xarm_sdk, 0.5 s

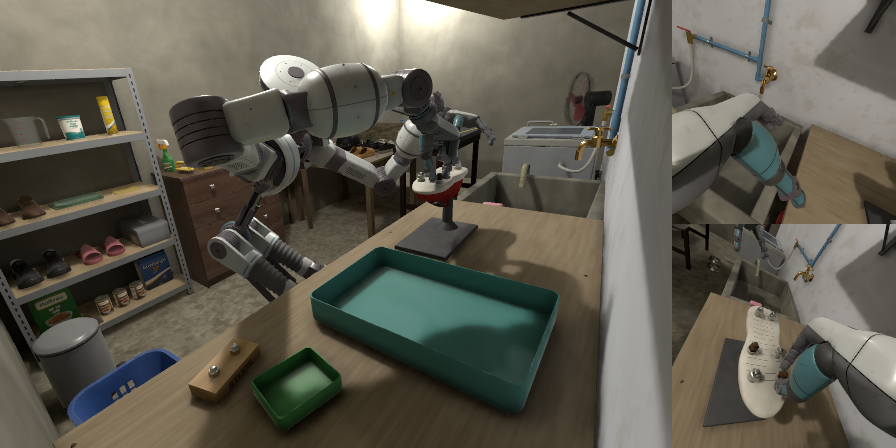R 665 -301 226, 0 1 -100, 75 66 1, 8, tips 21 39 153, 23 79 155, 9 56 79. L 796 209 222, 19 -71 -68, -97 -23 -3, 119, tips 21 13 152, 30 -130 154, 6 -130 154. Camera 648 -1241 467, -27 89 -37, 96 25 -8
right.set_servo_cartesian([664.5, -301.3, 226.0, 179.6, -0.2, 131.3])
right.set_gripper_position(60)
right.move_thumb(20.6, 38.6, 153.2)
right.move_index(23.2, 79.0, 154.8)
right.move_middle(9.0, 55.7, 79.2)
left.set_servo_cartesian([796.1, 208.6, 221.8, -177.4, -47.2, -78.4])
left.set_gripper_position(850)
left.move_thumb(21.3, 13.5, 151.9)
left.move_index(29.9, -129.6, 153.6)
left.move_middle(5.8, -130.1, 154.5)

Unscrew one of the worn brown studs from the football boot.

right.set_servo_cartesian([663.7, -301.7, 225.6, 179.5, 0.0, 85.9])
right.set_gripper_position(71)
right.move_thumb(21.1, 37.1, 153.2)
right.move_index(22.7, 79.8, 154.6)
right.move_middle(9.0, 54.0, 90.2)
left.set_servo_cartesian([796.6, 208.5, 221.6, -177.4, -47.2, -78.4])
